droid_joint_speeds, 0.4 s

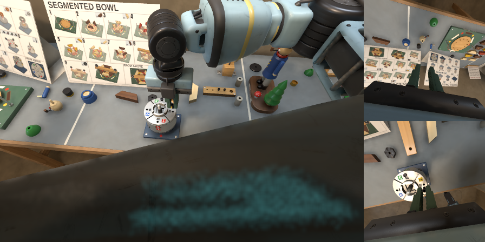R joints 102 25 -91 110 89 -89 -75, 394 -63 151, -1 -1 -100, -35 -94 1, 9. L joints 147 77 -118 122 82 -72 25, 467 381 315, 58 -1 -82, 30 94 19, 21. Torso joints 493. Base. Head -15 60. Camera 110 -17 541, 48 -13 -87, -26 -97 0

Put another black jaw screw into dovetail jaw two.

[-0.02, -0.01, -0.01, -0.01, -0.02, 0.01, -0.01, 1.00, 0.00, 0.00, 0.00, 0.00, 0.00, 0.00, 0.00, 0.81, 0.000, 0.000, 0.000, 0.000, 0.00, 0.00]
